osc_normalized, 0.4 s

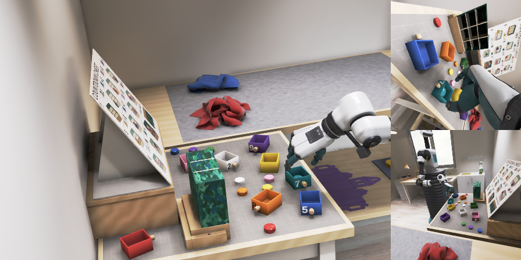R 408 -421 69, 6 -56 -82, 99 11 0, 38, tips 15 10 124, 15 84 125, 6 44 74, -10 40 66, -21 39 60. Base. Camera 808 858 772, -9 -91 -40, -98 15 -11

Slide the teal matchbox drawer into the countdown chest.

[0.000, 0.004, -0.226, -0.001, 0.012, 0.001, 0.21, 0.000, 0.000, 0.000, 0.000, 0.000, 0.000, 0.000, 0.000, 0.000, 0.000, 0.000, 0.000, 0.000, 0.000, 0.000, 0.000, 0.000, 0.000]
